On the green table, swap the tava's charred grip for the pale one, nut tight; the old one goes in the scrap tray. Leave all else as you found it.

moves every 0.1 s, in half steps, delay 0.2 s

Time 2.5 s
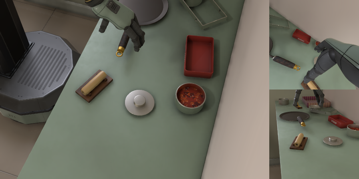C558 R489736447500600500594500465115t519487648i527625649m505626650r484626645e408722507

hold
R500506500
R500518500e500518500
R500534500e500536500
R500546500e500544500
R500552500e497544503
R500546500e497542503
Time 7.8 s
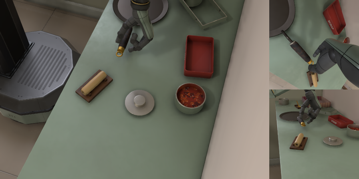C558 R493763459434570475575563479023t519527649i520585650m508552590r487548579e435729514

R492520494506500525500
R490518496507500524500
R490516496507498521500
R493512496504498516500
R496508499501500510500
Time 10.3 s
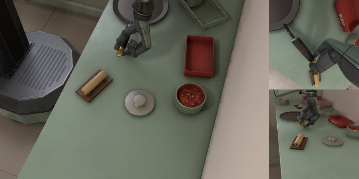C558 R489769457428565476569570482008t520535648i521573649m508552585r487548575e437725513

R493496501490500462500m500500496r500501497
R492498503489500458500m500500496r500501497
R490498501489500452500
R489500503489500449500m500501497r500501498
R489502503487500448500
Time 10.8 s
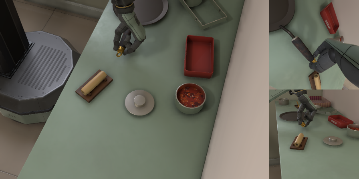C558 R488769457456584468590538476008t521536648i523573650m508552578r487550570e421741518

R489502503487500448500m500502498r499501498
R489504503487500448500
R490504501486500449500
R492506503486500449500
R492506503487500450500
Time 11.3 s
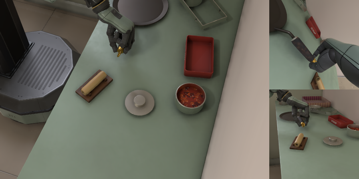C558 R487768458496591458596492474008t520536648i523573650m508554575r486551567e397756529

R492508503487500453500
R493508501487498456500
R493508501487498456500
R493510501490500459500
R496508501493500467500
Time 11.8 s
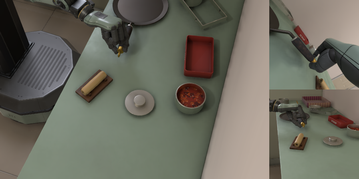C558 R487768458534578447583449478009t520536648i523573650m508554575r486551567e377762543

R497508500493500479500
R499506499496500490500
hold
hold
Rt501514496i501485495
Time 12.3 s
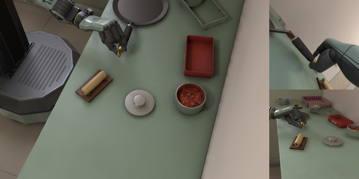C558 R486769458552563442567428482008t521536648i523573650m508554575r486551567e370763549

Rt500504499i500496499
Rt500499500i501500500
R501504499501500501500i501500500
R504502499503500508500t500499500i500500499
R506500500504500518500t500499500i499500500
R506496500507500530500t500496500i499502500
R507494499510500538500t500494500i499507500m500499505r500499504
R507494496513500544500t499496500i498507499m500499507r500499506
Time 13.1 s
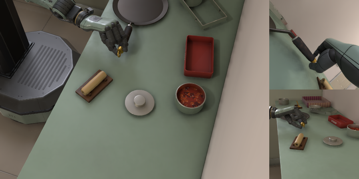C558 R487769458549566443570431481011t520534648i523576650m508554575r486551567e371763548

R507494496513500547500i498505500m500500507r500500508
R508496497513500547500m500500507r501499507
R508496500511500548500m500499506r501499505
R510498499514500551500m500499505r500499504
R510500499514502554500r500499502
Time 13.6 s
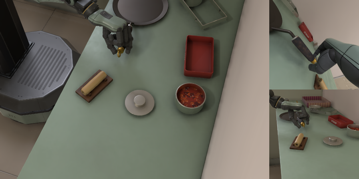C558 R487769457517586452592468476020t519529648i520584650m508553584r486550576e385760537

R511500497515500558500m500500502
R513500499517500559500
R511500497514500557500
R510502499513500552500
R508502500513500547500
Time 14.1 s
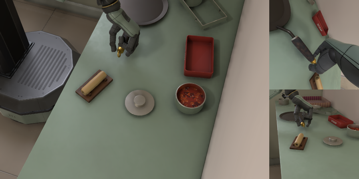C558 R488769457470589464594521475020t519529648i520584650m508552589r487548579e411749522

R508502500511500542500
R506504500510500538500
R506504500510500533500
R506504500507500527500
R504504499507500524500
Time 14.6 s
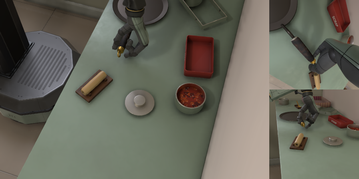C558 R488769457434571474575562479020t519529648i520584650m508552589r487548579e432732515

R503504500507500524500
R503504500506500523500
R503504500506500520500
R503502500504500516500
hold
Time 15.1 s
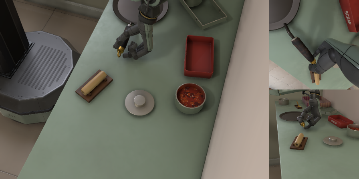C558 R489770457418553478557581484020t519529648i520584650m508552589r487548579e443716510

hold
hold
R499500501500498500500i500499500
R499498501t500503501i500495500
Rt500504501i500494500
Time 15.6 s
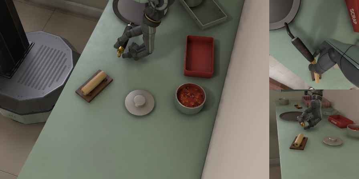C558 R489770457415548479551585486020t519529648i520584650m508552589r487548579e447709509

Rt500504500i500494500
Rt500506500i501494500
Rt500505500i501494500
R500500500499500493500t500500499i501494500
R499498501496500484500t500504499i500495499
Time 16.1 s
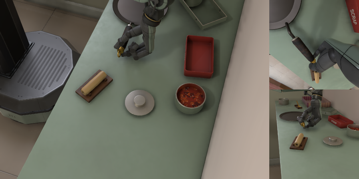C558 R489769458415548479551585486011t520534649i521576650m508552589r487548579e447709509

R496496501494500477500t501512497i501490497m500500497r500501497
R496496501494500475500t501518495i502485494m500499496r500500496
R496496501494500475500t502518495i503485494
R496496501494500475500t502518495i503483494m500500496r500500497
R496496501492500469500m500500496r500500497
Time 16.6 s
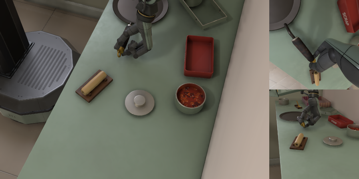C558 R489769458422558477562577484009t520535649i521573650m508552588r487549578e439723512

R494496500490500465500m500500496r500500497
R493496501490500462500m500500496r500501497
R492496503490500456500t501517495m500500496r500501497
R490498501489500452500
R490498501486502449500m500501497r500501497
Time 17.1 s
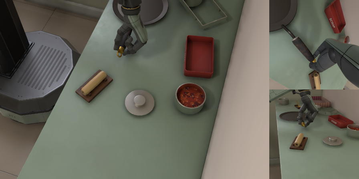C558 R488769458443577471582553479007t520536648i521573650m508552582r487549573e425738517

R489500503486500449500
R487500501487500448500
R489502500487500448500m500501499r500502499
R490502501487500448500
R490504501486500449500
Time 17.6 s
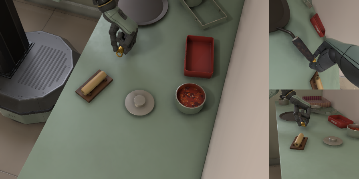C558 R488768458483590461597507475007t520537648i521574650m508553577r487550568e402754527

R490504501486500452500
R493504501489500455500
R493506501489500455500
R493506501487498456500
R493506501489498460500
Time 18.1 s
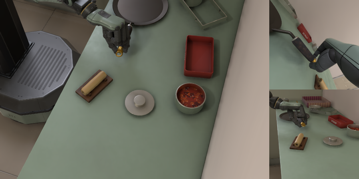C558 R487768458528581449587456477008t520537648i521574650m508554576r487552567e379762541

R496506501492500469500
R497504500494502480500
R499502499
R499502499500500497500
hold
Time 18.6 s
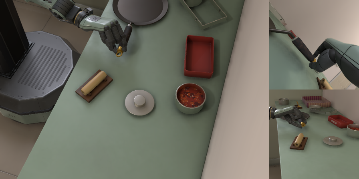C558 R486769458551564443569430482008t520537648i521574650m508554576r487552567e370763549

hold
Rt501515496i502484495
Rt501507498i501493498
Rt500499500i501500500
Ri500501500
Rt500499500
Rt500499500i500500499
Rt500498500i500501500
Rt500494500i499506500m500500502r500499502
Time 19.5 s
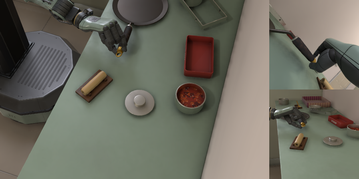C558 R486769458552563442567428482011t520535648i521576650m508554576r487552567e369763549

Rt500494500i499508500m500499507r500498506
Rt500496500i499505499m500500507r500499506
Rt500499500m499500507r500499507
Rm499499506r500499506
Rr500498505
Rm500500503
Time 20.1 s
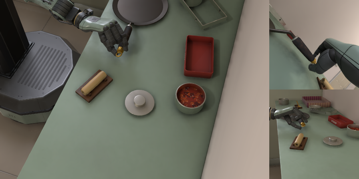C558 R486769458552563442567428482020t519529648i520583649m508553584r487550574e369763549

Rm500501502
R501498501501500507500
R504498501504500516500
R506496500507500527500m500500501
R507496499508500537500
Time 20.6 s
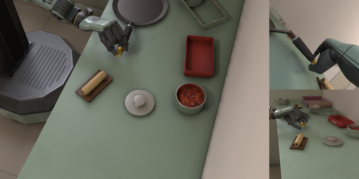C558 R486769458552563443568429482020t519529648i520584649m508552589r487548579e370763549

R507494499511500542500
R507494499511500545500
R507496496511500545500
R508496497513500547500
R510498499514500551500
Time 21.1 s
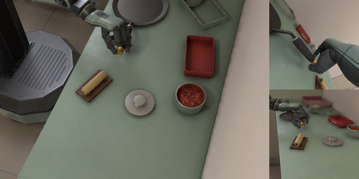C558 R487769458529580448586454477020t519529648i520584649m508552589r487548579e380762540

R510498499514500554500
R511500497515500558500
R513500499517500559500
R511500500515500558500
R510502499514500554500
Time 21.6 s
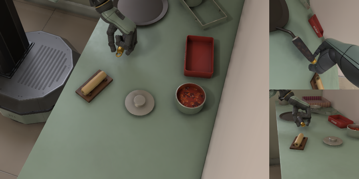C558 R488769458483590460596507475020t519529648i520584649m508552589r487548579e404753526

R507502499511500548500
R508502500511500542500
R508504500511500540500
R506504500510500535500
R504504499507500530500
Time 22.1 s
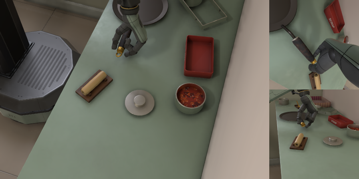C558 R488769458441576472581555479020t519529648i520584649m508552589r487548579e427736516

R504504499506500525500
R503504500506500523500
R503504500506500523500
R504504499506500520500
R503502500506500517500
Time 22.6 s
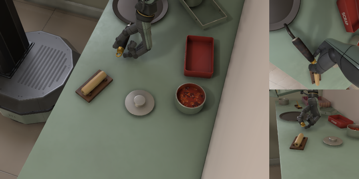C558 R488769458421557477561577483020t519529648i520584649m508552589r487548579e440720511

R503502500506498514500
R500500500503498508500
R500500500500500503500
hold
hold
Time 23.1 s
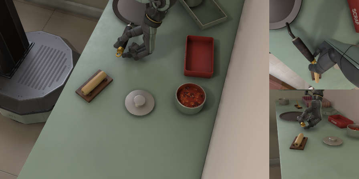C558 R489769457413545479548587488020t519529648i520584649m508552589r487548579e449705508

Ri500502500
Rt500504500i500498500
R499500499
Rt500504500
Rt500504500i500497500
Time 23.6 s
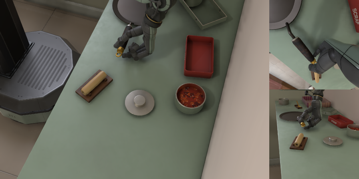C558 R489769458413545479548587487019t520530648i520584649m508552589r487548579e449704508

R500500500500500497500
R500500500499500493500t500500501i500497500
R499498501497500489500t500498500i500497500
R499498501496500484500i500497501
R497498500494500480500i500497501
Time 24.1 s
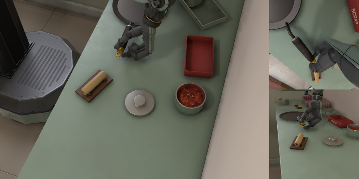C558 R489769457414547479550585487014t520534649i520580650m508552589r487548579e447708508

R496496501494500477500i500495500
R496496501494500477500i501493500
R494496500493500476500i501494500
R494496500492500472500t500502500i500498499
R493496501492502466500t501507498i501493497m500500498r500500499
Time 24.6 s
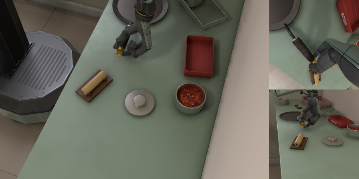C558 R489769458424560476564575483013t520532649i521575650m508552590r487548579e438724512

R493494501492502463500t501513497i502488496m500500496r500500496
R492494500490500459500t501514496i502486495
R490496501487500456500t501513497m500500496r500500496
R490496501487500453500t501514497i503485495m500500496r500500497
R490496501487500450500t501515496i503484495m500500496r500500497
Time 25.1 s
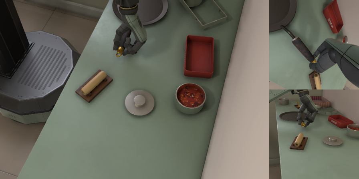C558 R488769458446579471584549478009t520535648i521573650m508553587r487548577e423740518

R489498503486500446500m500500496r500501497
R489500503486500446500m500500496r500501497
R489502503487500448500
R489504503487500448500m500500497r500501497
R490504501487500450500
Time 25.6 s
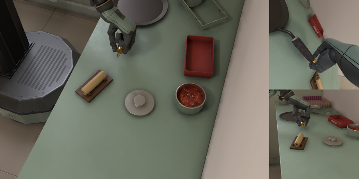C558 R487768458492591458597497474008t520536648i522573650m508553580r487549571e399755529

R492504503487500453500m500501498r500501498
R493506501487498453500
R494506503487498456500
R494506503489500458500
R496508501490500465500
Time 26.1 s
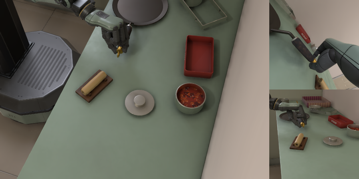C558 R487768458532579448584451478009t520536648i522572650m508554577r487551568e377762542

R496506501493500476500
R497504500496500487500
Rt501513497i502485495m500500499r500501500
hold
Rt501514496i502484494
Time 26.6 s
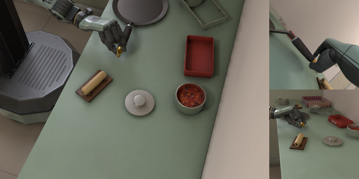C558 R486769458552564443568429482009t520536648i522573650m508554576r487551568e369763549

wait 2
Rt501512497i502487496
Rt501505499i501494499
Rt500499500i501500500
Ri500500499
Rt500499500i500500499
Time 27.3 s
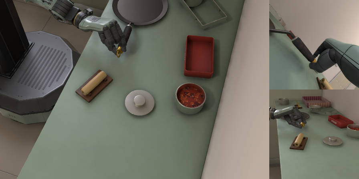C558 R486769458552563442567428482010t520535648i522574650m508554576r487552568e369763549

Rt500499500i499500500
Rt500497500i500501500
Rt500494500i499507500m500500502r500499502
Ri499509499m500499506r500498506
Rt500498500i499506500m500497507r500499506
Rm500498509r500499507
Rm500500508r500499506
Ri500499500m500502504
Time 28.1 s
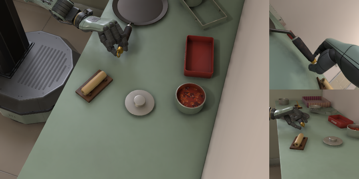C558 R486769458552563442567428482020t520529648i520583649m508553580r487550572e369763549

R503498500501500507500m500501502r500499503
R503498500504500516500m500500502
R506496500507500527500m500500502
R507496499510500538500
R507494496511500542500
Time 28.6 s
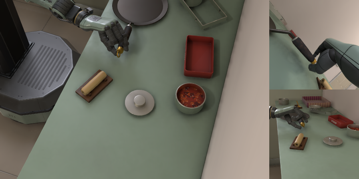C558 R486769458549567443571432482020t520529648i520584650m508552588r487548580e371763548

R507494496511500545500
R507496499513500547500
R508496500513502547500
R510498499513502550500
R510498499514500554500
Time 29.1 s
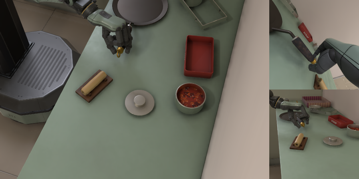C558 R487769457522584450590463477020t520529648i520583650m508552590r487548580e384761537

R511500497515500558500
R513502499517500559500
R511502500515500558500
R510502499514500554500
R508502497513500550500
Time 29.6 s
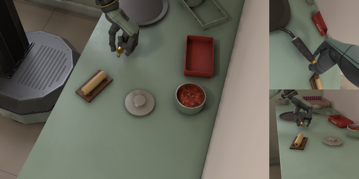C558 R488769457472589463595519475020t520529648i520583650m508552590r487548580e410749523

R508502500511500542500
R506502500510500538500
R506504500510500535500
R506504500508500528500
R504504499506500523500
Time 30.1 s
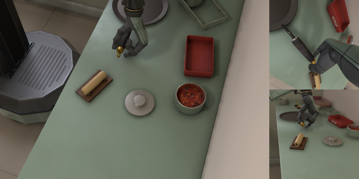C558 R488769457435571473576562479020t520529648i520583650m508552590r487548580e431732515

R501504499506500523500
R503502500506500523500
R504502499506498520500
R504504499506498517500
R503504500504500516500
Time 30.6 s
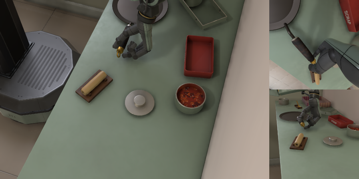C558 R488769457419554478558580484020t520529648i520583650m508552590r487548580e442717510

hold
hold
R499502501
R499500501500500500500
R500500500
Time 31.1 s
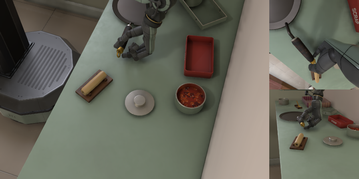C558 R489769457413545479548586487020t520529648i520583650m508552590r487548580e449705508

hold
hold
R497500500i500499500
Rt500504500i500496500
hold
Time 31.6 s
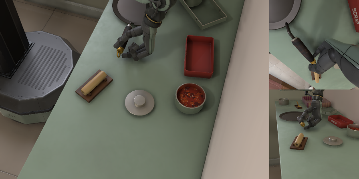C558 R489769457413545479548587487020t520529648i520583650m508552590r487548580e449705508

Ri500495500
Rt500503500i501495500
R500498500i501495500
R500498500499500493500t500503500i501495500
R499498499497500486500t500498500i500498500
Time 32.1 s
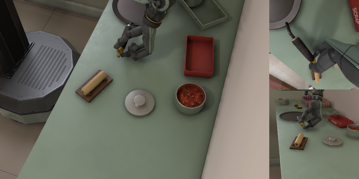C558 R488769457413545479548586487013t520533648i521578650m508552590r487548580e449706508

R497498500496500482500t500504499i500496499m500500499r500500499
R496496501494500480500t500511497i501491497m500500496r500500497
R496496501493500479500t501516496i502485495r500500496
R494498500494500477500m500500496r500500496
R494498500494500477500t501515496i502485495m500500496r500500496
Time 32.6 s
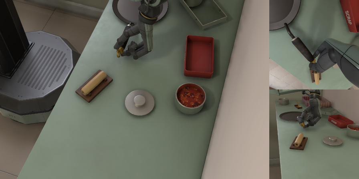C558 R488769457420556478560579484009t520535648i521574650m508552588r487548579e441719511

R494496500493502473500m500500496r500500497
R494496500492502466500m500500496r500500497
R493496501490500462500m500500496r500501497
R492496500489500458500
R490498501489500455500m500500497r500501497
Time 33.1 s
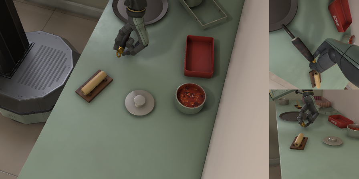C558 R488769457435571474576562479008t520536648i521573650m508553582r487548573e430734515

R490498501489500452500
R490500501486500449500m500501497r500501498
R489500500486500446500
R489502503486500446500r500502499
R490504501486500446500
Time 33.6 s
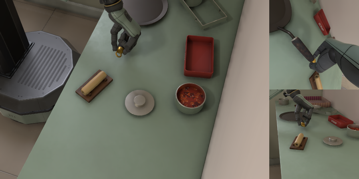C558 R487768458474589463595517474008t520536648i521573650m508553577r487550569e409750524

R490504501486500449500
R490504501487500450500
R492506500487500453500
R493508501487500453500
R493508501489498455500
